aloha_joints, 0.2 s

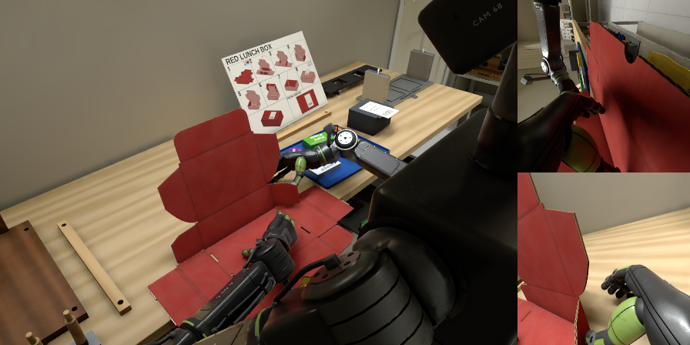R joints 21 26 -8 81 86 -62 6, 532 -158 848, -12 87 -49, 99 14 1, 67, tips 15 7 124, 21 89 125, 4 89 125, -13 90 122, -27 92 108. L joints 42 36 -82 119 -1 -42 -8, 423 -9 817, 79 -5 -60, 5 100 -2, 96, tips 16 12 123, 21 -97 126, 4 -106 125, -13 -107 122, -28 -104 102. Torso joints 402. Base. Camera -58 435 1482, 61 -54 -58, -68 -73 -3
[0.726, 0.636, -1.438, 2.083, -0.021, -0.738, -0.147, 1.00, 0.016, 0.012, 0.123, 0.021, -0.097, 0.126, 0.004, -0.106, 0.125, -0.013, -0.107, 0.122, -0.028, -0.104, 0.102, 0.366, 0.452, -0.141, 1.410, 1.495, -1.077, 0.101, 0.70, 0.015, 0.007, 0.124, 0.021, 0.089, 0.125, 0.004, 0.089, 0.125, -0.013, 0.090, 0.122, -0.027, 0.092, 0.108, 0.402, 0.000, 0.000, 0.000]

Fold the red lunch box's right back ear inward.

[0.739, 0.626, -1.462, 2.070, 0.004, -0.766, -0.167, 1.00, 0.016, 0.011, 0.123, 0.031, -0.094, 0.127, 0.004, -0.106, 0.125, -0.013, -0.107, 0.122, -0.028, -0.104, 0.102, 0.396, 0.437, -0.161, 1.366, 1.567, -1.164, 0.034, 0.74, 0.015, 0.003, 0.124, 0.021, 0.089, 0.125, 0.004, 0.090, 0.125, -0.013, 0.090, 0.122, -0.027, 0.091, 0.109, 0.402, 0.000, 0.000, 0.000]
